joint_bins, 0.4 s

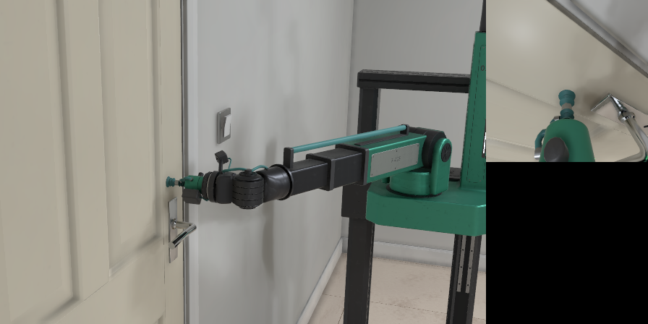R joints 26 91 110 120 -89 -63 -46, 690 -506 1125, 2 -100 0, -71 -1 -71, 40. Torso joints 611. Camera 1933 90 1521, -92 -31 -25, -32 95 1

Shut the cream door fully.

111 128 118 118 127 113 128 255 128
